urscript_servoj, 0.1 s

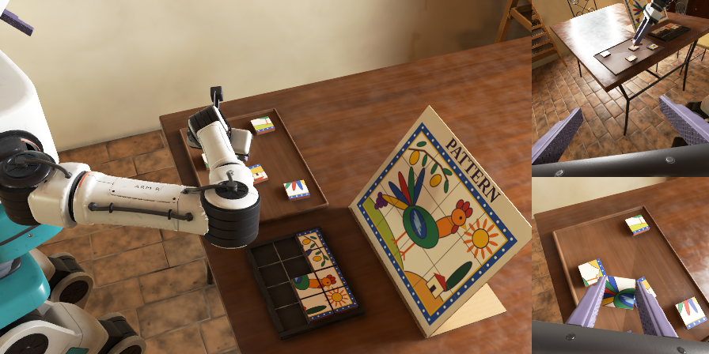R joints 89 54 -105 116 -119 47 38, 519 -145 87, 46 32 -82, 58 -82 1, 49. L joints -42 40 75 128 -60 92 -50, 274 363 238, 52 -66 -55, -79 -61 -2, 128. Torso joints 311. Camera -107 -948 1066, 47 51 -72, 74 -67 0
servoj([1.5453, 0.9339, -1.8280, 2.0176, -2.0831, 0.8196, 0.6693]) # right
rq_move(158) # right
servoj([-0.7332, 0.6943, 1.3035, 2.2275, -1.0539, 1.6024, -0.8715]) # left
rq_move(0) # left
set_torso([0.311])

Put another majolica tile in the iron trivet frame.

servoj([1.5069, 1.0918, -1.8120, 2.1187, -2.2080, 0.8995, 0.8673]) # right
rq_move(175) # right
servoj([-0.7342, 0.6813, 1.2885, 2.2269, -1.0673, 1.5992, -0.8889]) # left
set_torso([0.317])
